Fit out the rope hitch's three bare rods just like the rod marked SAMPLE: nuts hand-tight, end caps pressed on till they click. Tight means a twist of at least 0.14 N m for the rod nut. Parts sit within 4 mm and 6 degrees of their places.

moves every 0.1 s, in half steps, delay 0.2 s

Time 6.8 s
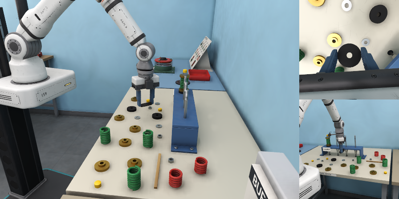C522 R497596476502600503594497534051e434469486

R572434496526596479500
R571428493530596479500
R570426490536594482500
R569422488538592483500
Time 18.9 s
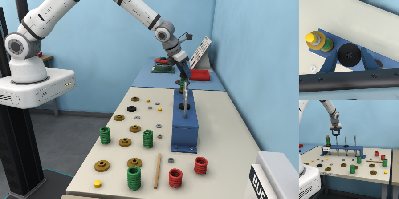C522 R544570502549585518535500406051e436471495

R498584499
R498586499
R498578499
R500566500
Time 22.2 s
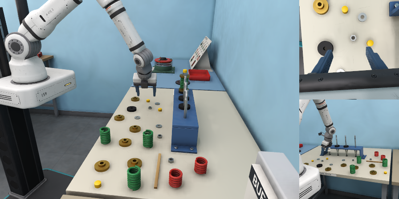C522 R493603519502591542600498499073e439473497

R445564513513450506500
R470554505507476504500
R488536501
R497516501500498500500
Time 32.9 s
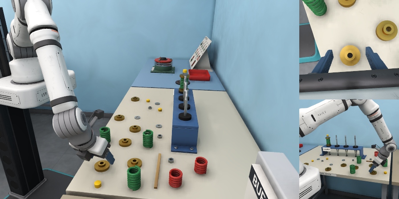C522 R459618407521586548592500460072e414494426

R501530498
R501526498
R500516500
R500506500
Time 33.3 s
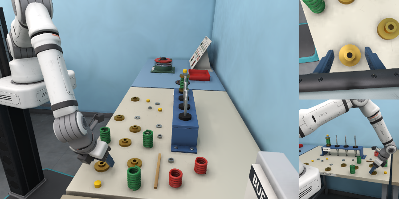C522 R459622407520586548592500461063e415497425

R500500500
R500500500500502500475
hold
hold
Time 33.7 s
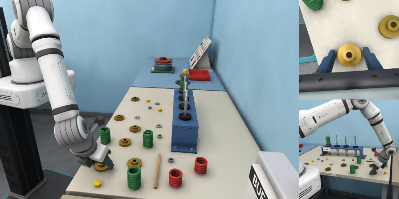C522 R459624407521586548592500460061e415499424

hold
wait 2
R500486500
R502472501
R513448509500506500500
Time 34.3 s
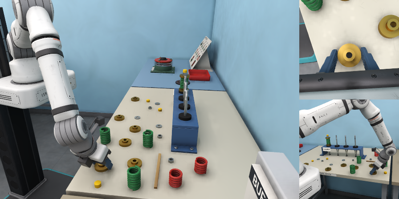C522 R459624407521586547592500460051e415499424

R529430519500512500500
R554422531500522500500
R572426545500530500500
R581430552500536500500
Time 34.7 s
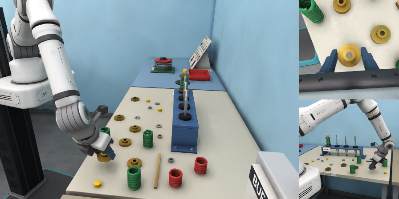C522 R464613410524586546589500454051e414492428

R584430551500538500500
R582432550500538500500
R582432550501538498500
R582432550501536498500
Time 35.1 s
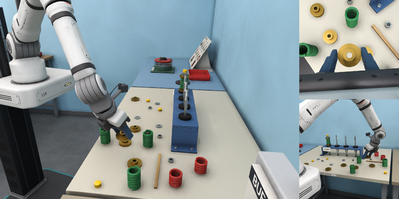C522 R480599420534586538575500433051e417479439

R582432550500536500500
R582432550500536500500
R582432550498538499500
R582432550499538497500
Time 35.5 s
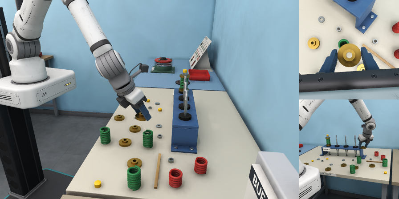C522 R497585430543586528555500416051e419470452

R582432550501536498500
R583434548501536498500
R586436547500534500500
R590450547500526500500
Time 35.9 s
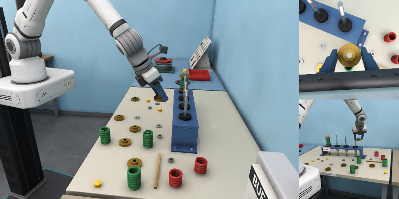C522 R514572441549586516531500405051e421464465

R593466542500516500500
R579496530501508498500
R555518519
R526528511
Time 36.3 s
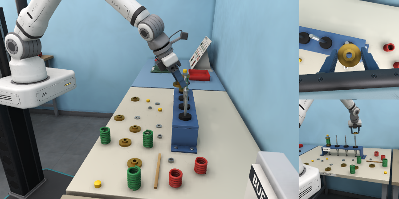C522 R532563450550586508516500401051e426465473

R507524504
R500518500
R498512499
R500506500
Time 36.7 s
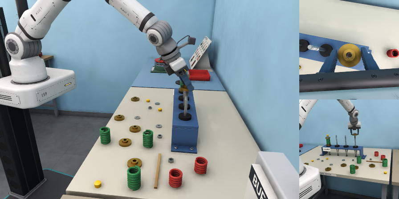C522 R538568452551585508515500401051e432471474

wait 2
R497498501
hold
R498504499
R500514500
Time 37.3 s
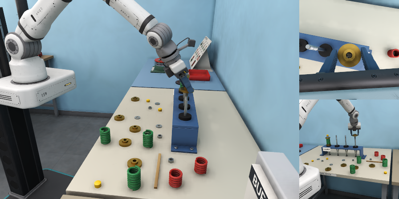C522 R538570452551585508515500401051e433471474

R500532500
R500552500
R498570499
R498580499
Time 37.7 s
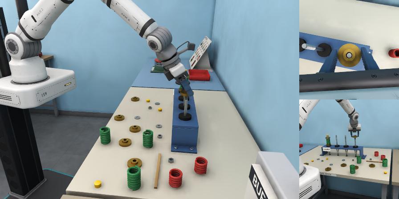C522 R538574452551585508515500401051e434473473

R497576501
R497564501
R497546501
R498530499
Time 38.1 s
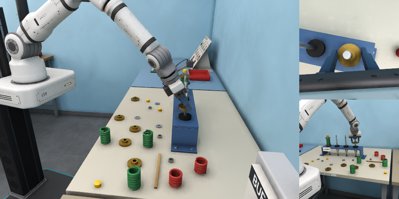C522 R538590452551585508515500401051e439480471

R500514500
R500504500
hold
hold
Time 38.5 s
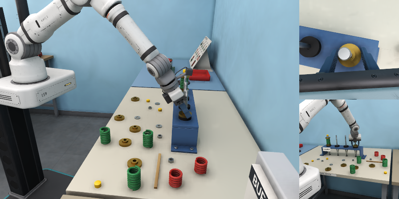C522 R538596451551585508515500401051e441485471

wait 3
R500496500
hold
hold
R497498501
R497498501500500500514
R500498500500500500513
